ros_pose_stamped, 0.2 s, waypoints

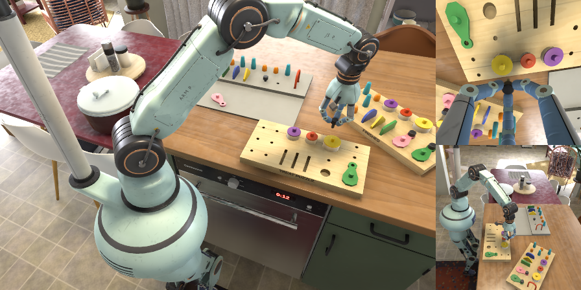R 425 -408 1046, 1 0 -100, 60 80 0, 17, tips 0 -18 146, 14 8 146, -14 7 146. Base. Camera -344 -430 1690, 59 35 -73, 45 -89 -6
pose: {position: {x: 0.4252, y: -0.4075, z: 1.0463}, orientation: {x: 0.319, y: 0.948, z: 0.001, w: 0.003}}
gripper: {position: 0.0168}
thumb: {thumb_x: 0.0000, thumb_y: -0.0175, thumb_z: 0.1459}
index: {index_x: 0.0143, index_y: 0.0077, index_z: 0.1462}
middle: {middle_x: -0.0135, middle_y: 0.0074, middle_z: 0.1460}
base: {forward: 0.0000, left: 0.0000, turn_left: 0.000}

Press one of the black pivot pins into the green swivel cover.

pose: {position: {x: 0.3898, y: -0.4447, z: 1.0474}, orientation: {x: 0.326, y: 0.945, z: -0.001, w: 0.002}}
gripper: {position: 0.0020}
thumb: {thumb_x: 0.0000, thumb_y: -0.0132, thumb_z: 0.1439}
index: {index_x: 0.0065, index_y: 0.0036, index_z: 0.1421}
middle: {middle_x: -0.0065, middle_y: 0.0034, middle_z: 0.1430}
base: {forward: 0.0001, left: 0.0000, turn_left: 0.000}
